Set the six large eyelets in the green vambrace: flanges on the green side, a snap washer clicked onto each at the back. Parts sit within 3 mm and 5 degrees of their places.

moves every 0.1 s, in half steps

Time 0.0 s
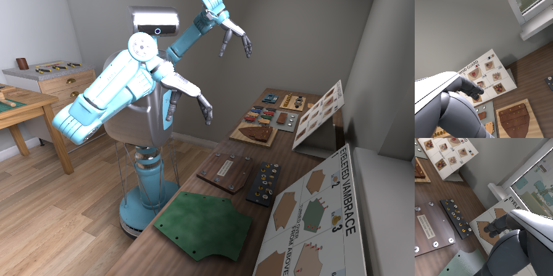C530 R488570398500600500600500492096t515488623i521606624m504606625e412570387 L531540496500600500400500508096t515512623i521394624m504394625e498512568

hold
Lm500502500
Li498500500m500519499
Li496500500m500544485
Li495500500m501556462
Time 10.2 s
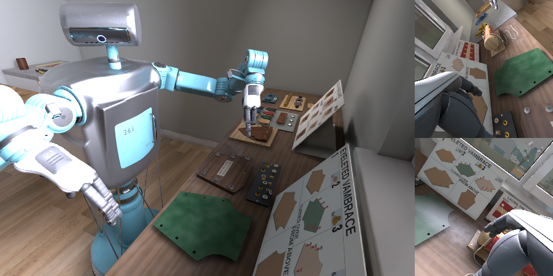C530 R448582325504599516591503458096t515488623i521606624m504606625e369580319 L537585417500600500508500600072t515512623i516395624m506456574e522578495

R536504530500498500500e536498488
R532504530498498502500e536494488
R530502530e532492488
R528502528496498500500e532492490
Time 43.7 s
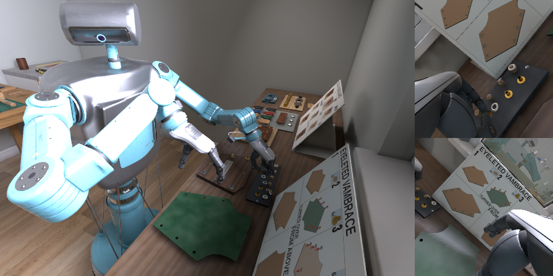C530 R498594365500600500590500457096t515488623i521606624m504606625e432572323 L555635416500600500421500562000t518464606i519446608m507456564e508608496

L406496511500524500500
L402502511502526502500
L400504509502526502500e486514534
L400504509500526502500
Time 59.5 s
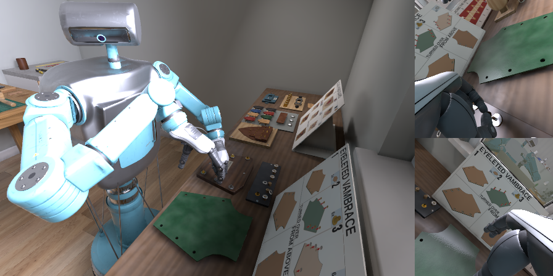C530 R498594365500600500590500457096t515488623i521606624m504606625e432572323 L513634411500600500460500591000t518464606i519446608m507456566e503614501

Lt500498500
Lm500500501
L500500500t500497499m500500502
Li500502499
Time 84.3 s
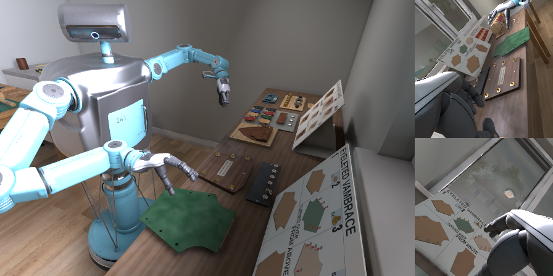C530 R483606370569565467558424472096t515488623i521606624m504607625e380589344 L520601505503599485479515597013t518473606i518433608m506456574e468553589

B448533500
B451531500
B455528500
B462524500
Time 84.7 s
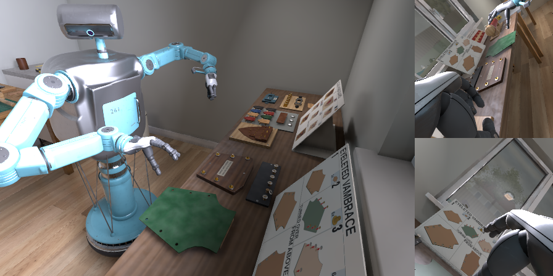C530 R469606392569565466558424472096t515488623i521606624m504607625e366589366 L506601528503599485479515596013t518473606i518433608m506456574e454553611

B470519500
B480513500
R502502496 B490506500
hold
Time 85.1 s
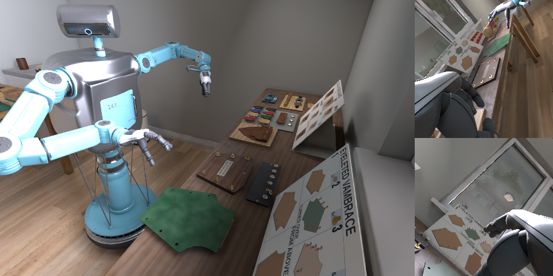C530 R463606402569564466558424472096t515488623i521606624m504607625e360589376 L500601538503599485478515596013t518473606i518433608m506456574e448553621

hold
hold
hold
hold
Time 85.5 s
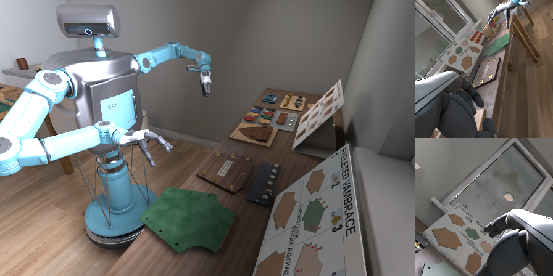C530 R463606401569565467558424472096t515488623i521606624m504607625e360589376 L500601537503599485478515597013t518473606i518433608m506456574e448553620

hold
R492514492496500492500t500503501i500497501m500496500
R484530486494500484500t500508501i500491501m500491500
R474548478490500476500t500512501i500489501m500488500
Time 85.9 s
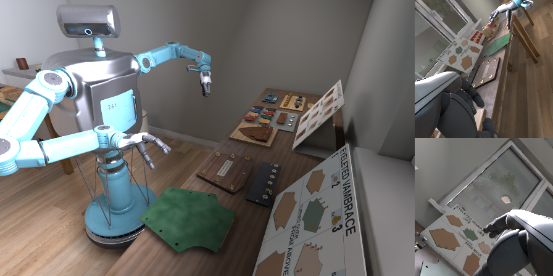C530 R461609400572560465554420474096t515491624i521602625m504603625e357590376 L500601537503599485478515597013t518473606i518433608m506456574e448553620

R468558474486500470500t500512500i500487500m500488500
R466564472484500468500t500511500i500489500m500488500
R466564472484500468500t500512500i500488500m500488500
R466564472486500468500t500514500i500488500m500488500e498534518
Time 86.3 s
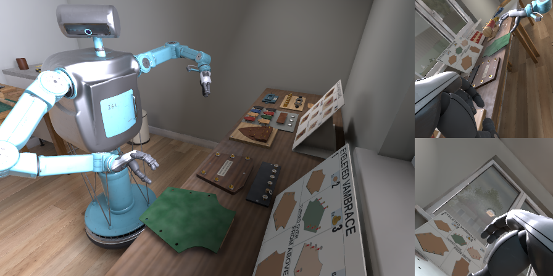C530 R455621394583538459535408483067t515505624i521587625m504588625e351597380 L500601537503599485478515596013t518473606i518433608m506456574e448553620

R470566474486500468500t500512500i500488500m500488500
R480566476486500468500t500511500i500488500m500488500
R496564478486500468500t500510500i500488500m500488500
R524560478486500470500t500509500i500489500m500488500
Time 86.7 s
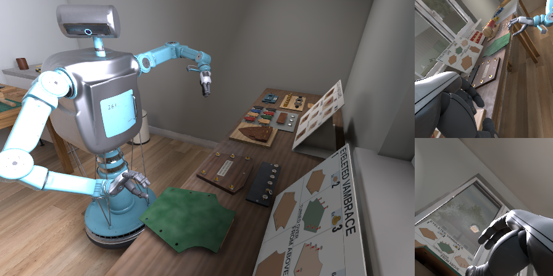C530 R451634388589513457512401494038t515519624i521572626m504573625e355607385 L500601537503599485478515597013t518473606i518433608m506456574e448553620

R548552476488500476500t500509500i500494500m500495500
R554530476494502486500t500503500i500496500m500495500
R544510478498502496500t500503500m500498500
R524502486t500503499i500496499
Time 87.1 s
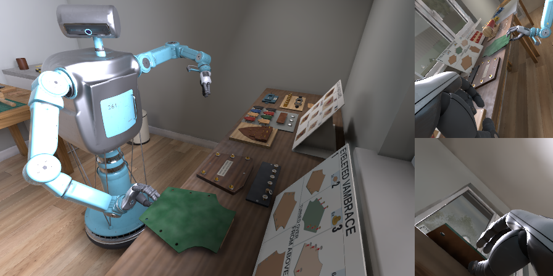C530 R460640384590499457499400500024t515526624i521565626m504565625e368616394 L500601537503599485478515597013t518473606i518433608m506456574e448553620

R508500494t501512497i500492498m500495499
Rt500502500i500499500m500499500
R500500498i500503501m500501500
Ri500505501
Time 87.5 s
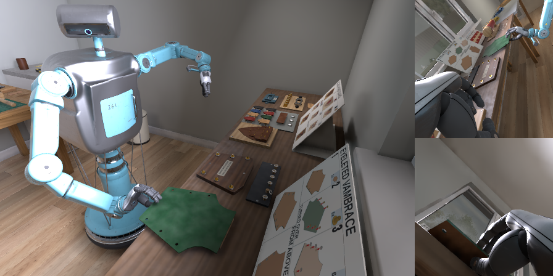C530 R461640383590500456500400500017t515531624i521562625m504563625e368616394 L500601537503599485478515597013t518473606i518433608m506456574e448553620

Rt500502500i500496500m500495500
Rt500504500i500495500m500495500
Rt500505500i500495500m500495500
Rt500504500i500495500m500495500
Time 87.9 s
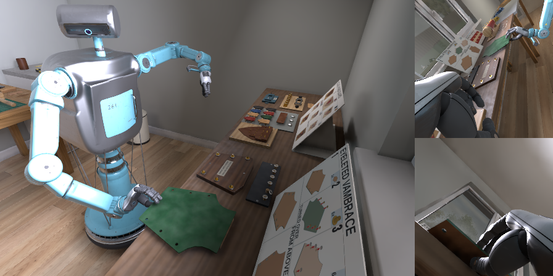C530 R461640383590500456500400500011t515533624i521559625m504560625e368616394 L500601537503599485478515597013t518473606i518433608m506456574e448553620

Rt500504500i500495500m500495500
Rt500504500i500495500m500495500
Rt500504500i500494500m500495500
Rt500504500m500495500
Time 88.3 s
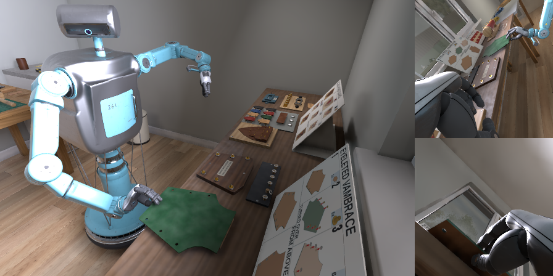C530 R461641383590500456500400500002t515537624i521554626m504554626e368616394 L500601537503599485478515597013t518473606i518433608m506456574e448553620

Rt500505498i500495498m500498499
Rt502521491i499486493m500494496
Rt504534482i498478488m501490493
Rt505537479i497476486m501488493
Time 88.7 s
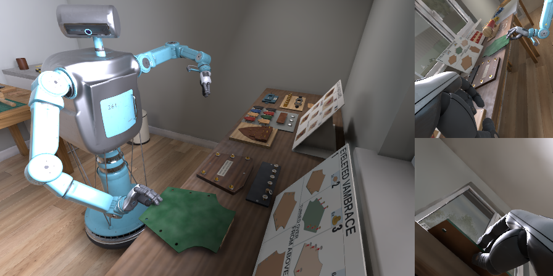C530 R461640383590500456500400500000t516539624i522552625m504553625e368616394 L500601537503599485478515597013t518473606i518433608m506456574e448553620

Ri497475486m501487493
hold
hold
R500484500496500492500i498475486
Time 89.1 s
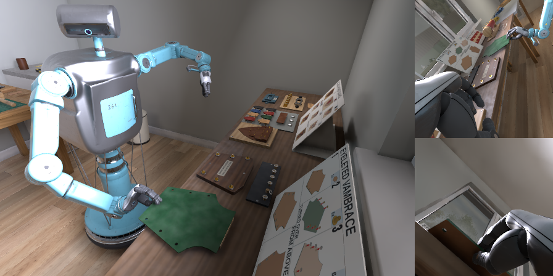C530 R461641383590500456500400500000t516540623i521552625m507552625e368616394 L500601537503599485478515597013t518473606i518433608m506456574e448553620

R500464500494500486500
R500436500492500484500
R500414500492500486500e490464466
R500400500492500498500
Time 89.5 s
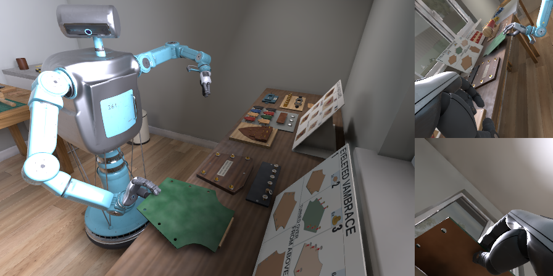C530 R461631383590490457491400505000t516541623i521552625m507553625e368612390 L500601537503599485478515597013t518473606i518433608m506456574e448553620

R500396500490500512500
R498394498486502522500t505534481m498485491
R498398500484502526500
R500418502488500522500
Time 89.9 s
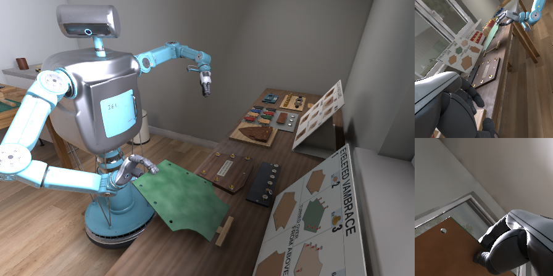C530 R461607383590499456505401513000t515541623i521553625m506553626e357597379 L500601537503599485479515597013t518473606i518433608m506456574e448553620

R500442502492498514500
R500470500494498506500
R498490500
hold
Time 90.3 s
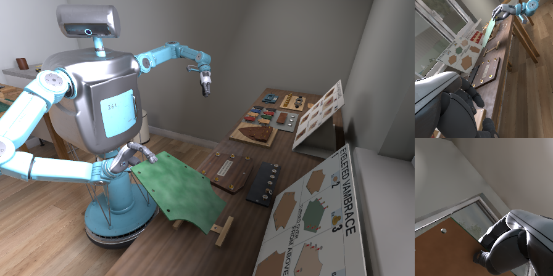C530 R461599383590504456513402517000t515541623i521553625m505553626e353591377 L500601537503599485478515597013t518473606i518433608m506456574e448553620

hold
hold
R504474506494500508500
R510446512490500520500
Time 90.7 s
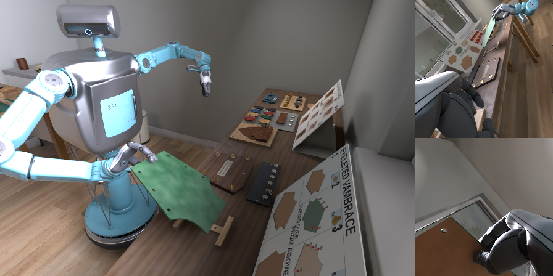C530 R462598383590506456515403518000t515541623i521553625m505553626e353590376 L500601537503599485478515597013t518473606i518433608m506456574e448553620

R512434518486498528500
R512440520484496532500
R512446520484494532500
R514450522484492534500t506533481
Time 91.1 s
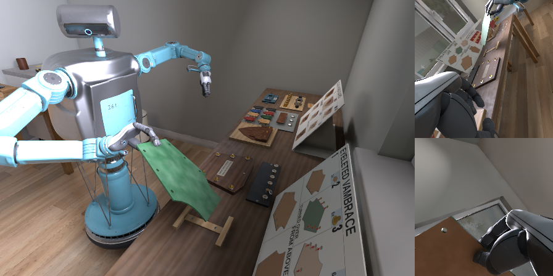C530 R464586387587522457536411528000t515541623i521553625m505553626e348579374 L500601537503599485478515597013t518473606i518433608m506456574e448553620

R514452522484492534500
R514456522482490532500
R514460522484488532500
R516462522484488532500
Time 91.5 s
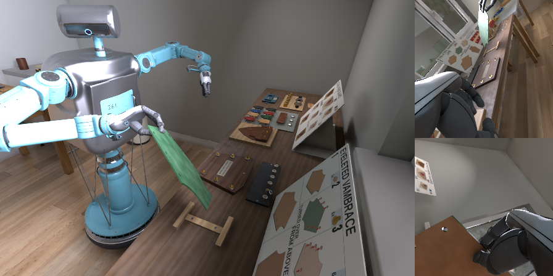C530 R468577392583539460554426540000t515541623i521553625m505553626e348571372 L500601537503599485478515597013t518473606i518433608m506456574e448553620

R516462522484486532500e520450494
R516464522484484532500
R516466522482484530500
R516470524482482530500
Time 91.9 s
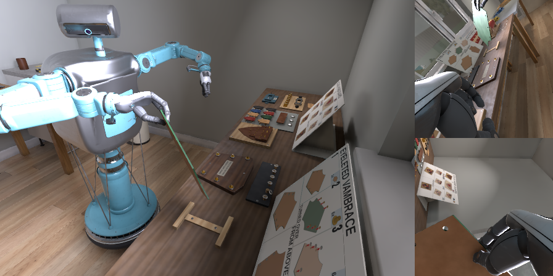C530 R471571397576553463564446554000t515541623i521553625m505553626e353561371 L500601537503599485478515597013t518473606i518433608m506456574e448553620

R516472524482480530500
R516472524482480528500
R516474526482478526500t506533482m500484490
R518478526482478526500
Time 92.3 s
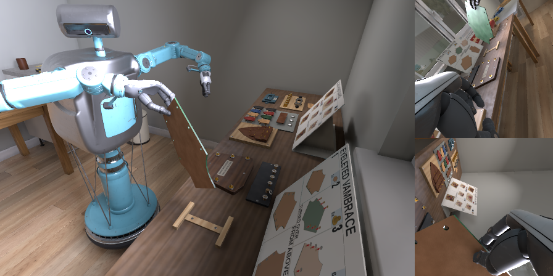C530 R474565402569564466564467569000t516541623i521553625m505553626e361549372 L500601537503599485478515597013t518473606i518433608m506456574e448553620

R518482526482476524500
R518484528480474522500
R518486528478474520500
R518488528478472518500
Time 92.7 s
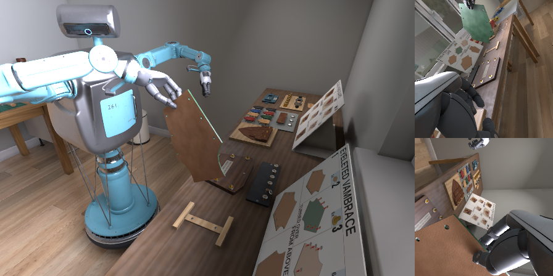C530 R478562407563571469554488583000t516541623i521552625m505553625e371541375 L500601537503599485478515597013t518473606i518433608m506456574e448553620

R518492528478472516500
R518496528476472512500
R518500528476474510500
R518504528474474508500
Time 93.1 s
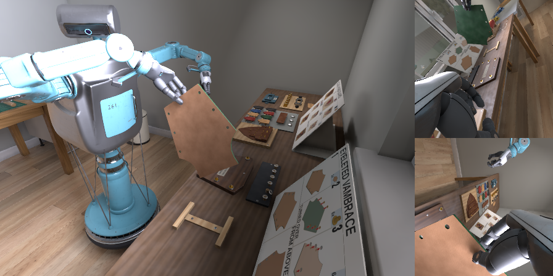C530 R482562413562573470536508593000t516541623i521552625m505552625e382538379 L500601537503599485478515597013t518473606i518433608m506456574e448553620

R518508528472472506500
R518510528472472504500
R516512528472474500500
R516516526470476498500
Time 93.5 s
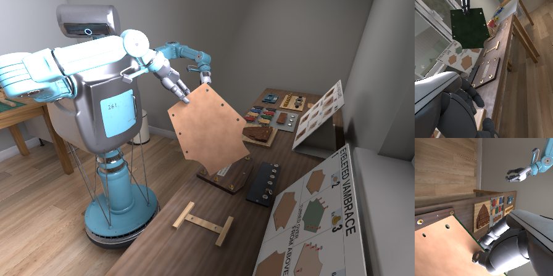C530 R486564419565569469516527595000t516540623i521552625m505552625e390536383 L500601537503599485478515597013t518473606i518433608m506456574e448553620

R514518526468478498500
R514520528468478498500
R514522526468478496500e522484522
R514526526468480494500
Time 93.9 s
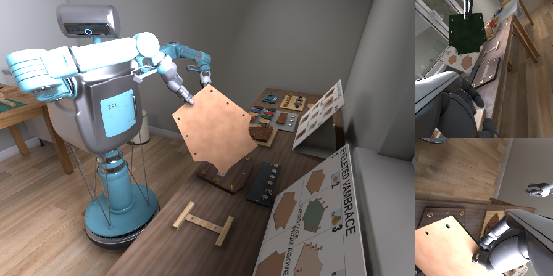C530 R490568424571561465501549587000t516540623i521552625m505552625e396534388 L500601537503599485478515597013t518473606i518433608m506456574e448553620

R514528526468482492500
R514530526466482492500
R512532524466484490500
R512532524466486490500
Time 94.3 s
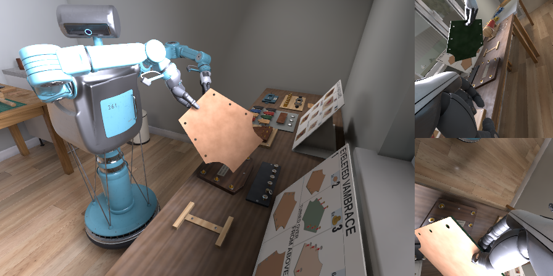C530 R493574430579548461494569572000t517539624i521552625m505551624e401533392 L500601537503599485478515597013t518473606i518433608m506456574e448553620

R512536522464486490500
R512538524464488490500
R512540524464490490500m500488492
R512542524464490490500
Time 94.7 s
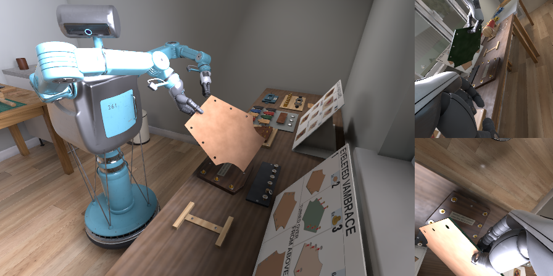C530 R496582434585532458493585551000t517539624i521551625m505551624e407532398 L500601537503599485478515597013t518473606i518433608m506456574e448553620

R512544522464492488500
R512550522464494488500e540506546
R514556522464494488500
R512558520464496490500t504536480m500488493e546534544
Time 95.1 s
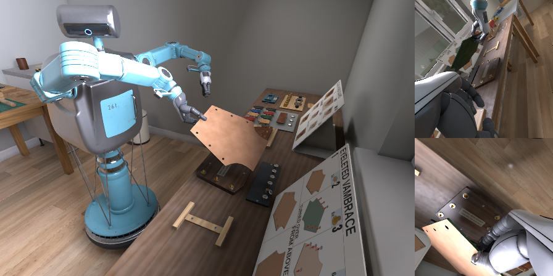C530 R500592439589514456497596527000t517538624i521551625m505551624e416534407 L500601537503599485478515597013t518473606i518433608m506456574e448553620

R510554516472498490500e540550532
R506546512480498492500e530546522
R502526506e516524514
R500510504496500498500
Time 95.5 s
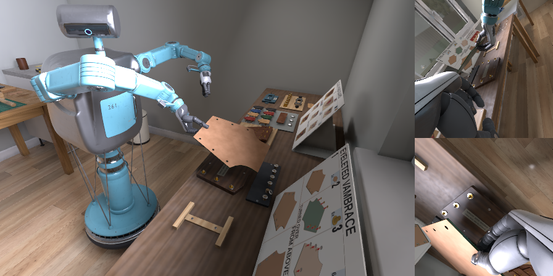C530 R501601441590504456501599511000t517538624i521551625m505551624e422542412 L500601537503599485478515597013t518473606i518433608m506456574e448553620

hold
hold
hold
hold
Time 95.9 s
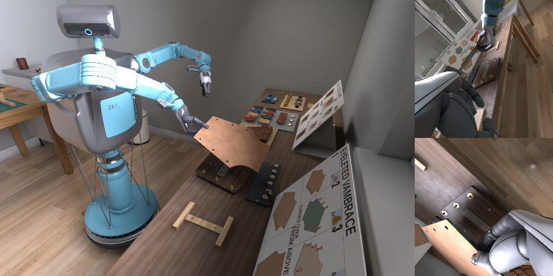C530 R501601441590504456502599511000t517538624i521551625m505551624e423542412 L500601537503599485478515597013t518473606i518433608m506456574e448553620

hold
R500500498
hold
hold
hold
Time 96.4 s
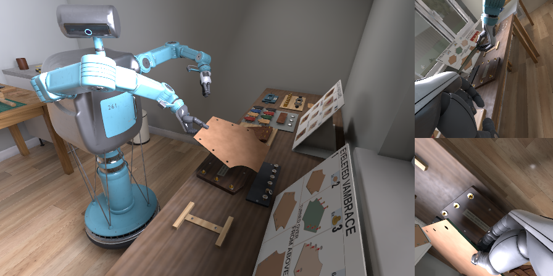C530 R501601441590504456502599511000t517538624i521551625m505551624e423542412 L500601537503599485478515597013t518473606i518433608m506456574e448553620

R502518498494498498500e506524498
R506540496490498496500e512552496
R508564494484498494500e516578498
R510578494480496492500e516594504
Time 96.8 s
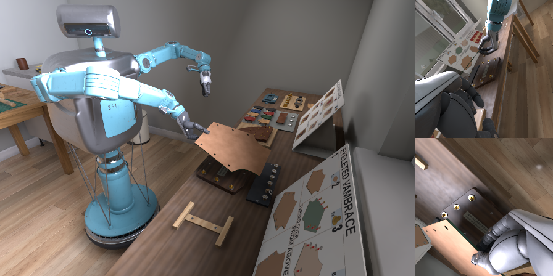C530 R502608440590499457503600504000t517538624i521551625m505551624e425551411 L500601537503599485478515597013t518473606i518433608m506456574e448553620

R510586494480496492500e510604504
R508584494480496492500e504600508
R506568496486498494500e500574510
R502546498t503537479i498477487m500489494e496552506
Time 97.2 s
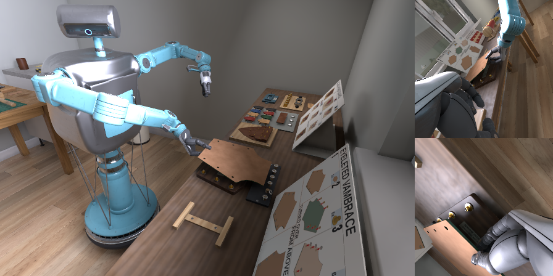C530 R504625439591490460507599492000t517538624i521551625m505551624e426571413 L500601537503599485478515597013t518473606i518433608m506456574e448552620

R500522500498500498500e496528500
R500508498m499488493
Rm496485491
hold
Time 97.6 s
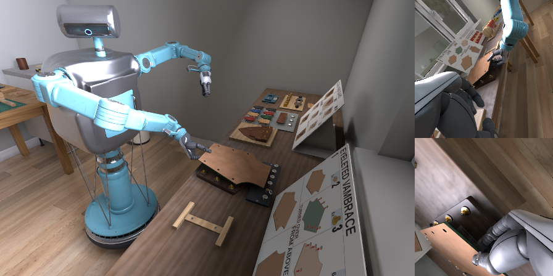C530 R504628439591489460507599491000t515538624i521551625m503551624e426574413 L500601537503599485478515597013t518473606i518433608m506456574e448553620

Rt505537479m502491495
R498504500500502496500
R498510502504506494500m500489494
R498512502506508494500
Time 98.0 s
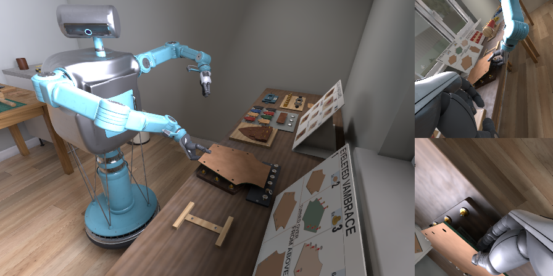C530 R504629439590488458509599492000t516538624i521551625m506552624e426576413 L500601537503599485478515597013t518473606i518433608m506456574e448553620

hold
Rm499487493
hold
Rt505537479m500488494
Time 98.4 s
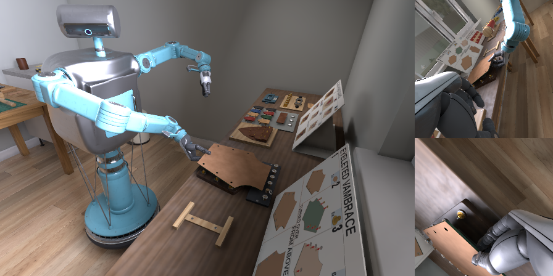C530 R504630439589488456510599493000t516538624i521551625m501551624e426577414 L500601537503599485478515597013t518473606i518433608m506456574e448553620

Rm503494497
R500502500500500502500
R502502500502498506500m499488493
R502500500504498508500m500489494
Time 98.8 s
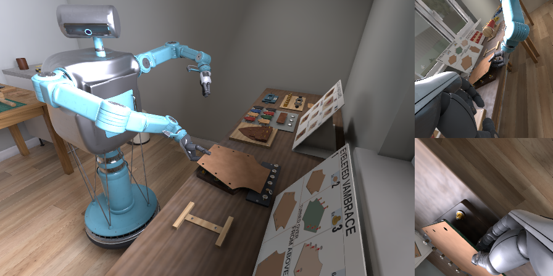C530 R504630439589491456508600494000t516538624i521551625m504552624e426576414 L500601537503599485478515597013t518473606i518433608m506456574e448553620

R500500500506500512500
R500500500508500516500m501491496
R500500500510500520500
R500500498512500526500
